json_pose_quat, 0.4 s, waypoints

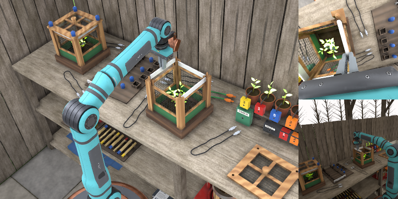R 605 23 1129, 0 0 -100, 6 100 0, 7. Base. Camera -481 -971 2298, 51 52 -69, 66 -75 -9
{"arm": {"position": [0.605, 0.023, 1.129], "rotation": [0.000, 0.031, 1.000, 0.001], "gripper": 0.007}, "base": [0.000, 0.000, 0.000]}

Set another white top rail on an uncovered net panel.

{"arm": {"position": [0.606, 0.023, 1.117], "gripper": 0.000}}
